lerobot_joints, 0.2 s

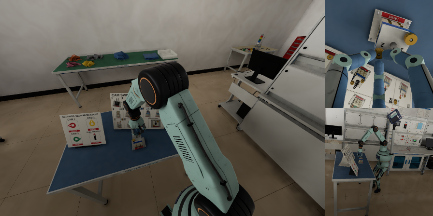R joints -6 33 99 -1 41 -52, 500 53 114, 0 0 -100, 52 86 0, 12, tips 0 -14 147, 12 8 146, -13 7 147. Torso joints 290. Base. Camera 41 164 748, 61 -41 -68, -56 -83 0
{"j1.pos": -6.0, "j2.pos": 32.7, "j3.pos": 99.3, "j4.pos": -1.2, "j5.pos": 40.9, "j6.pos": -52.0, "grip.pos": 9, "thumb_x.pos": 0.0, "thumb_y.pos": -14.0, "thumb_z.pos": 146.9, "index_x.pos": 11.8, "index_y.pos": 7.9, "index_z.pos": 146.4, "middle_x.pos": -12.6, "middle_y.pos": 7.3, "middle_z.pos": 146.7, "t1.pos": 290.1, "forward.pos": 0.0, "left.pos": 0.0, "turn_left.pos": 0.0}

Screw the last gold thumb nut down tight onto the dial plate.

{"j1.pos": -5.9, "j2.pos": 32.7, "j3.pos": 99.7, "j4.pos": -1.0, "j5.pos": 40.7, "j6.pos": -81.4, "grip.pos": 9, "thumb_x.pos": 0.0, "thumb_y.pos": -14.0, "thumb_z.pos": 147.0, "index_x.pos": 13.1, "index_y.pos": 7.4, "index_z.pos": 146.3, "middle_x.pos": -12.2, "middle_y.pos": 7.3, "middle_z.pos": 146.6, "t1.pos": 290.0, "forward.pos": 0.1, "left.pos": 0.0, "turn_left.pos": 0.0}
